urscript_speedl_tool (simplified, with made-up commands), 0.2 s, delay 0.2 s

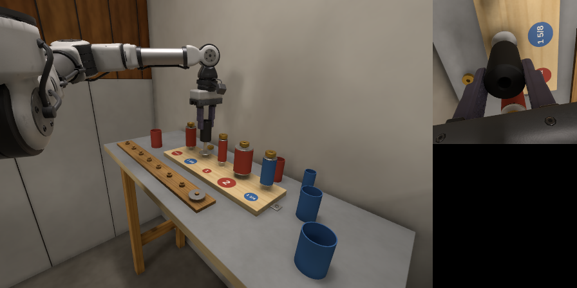R -30 184 682, -1 100 1, -69 0 -72, 39. Base. Camera 327, 2 35 94, 100 -4 0

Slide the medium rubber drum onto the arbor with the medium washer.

speedl(in_tool([0.000, 0.000, 0.066, 0.00, 0.00, 0.00]), a=5)
rq_move(180)
set_base([0.000, 0.000, 0.00])
